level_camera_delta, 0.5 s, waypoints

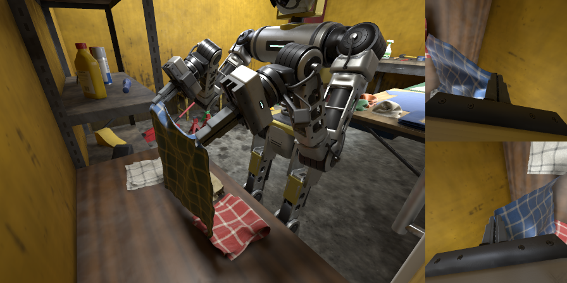R -152 156 539, -68 54 -50, 47 84 27, 2. L -17 153 312, -79 52 -31, -40 -84 -37, 2. Base. Camera 1269, -1 46 89, 100 2 0

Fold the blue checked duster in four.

R464533477504499494498 L464533477504500494500 B500500500
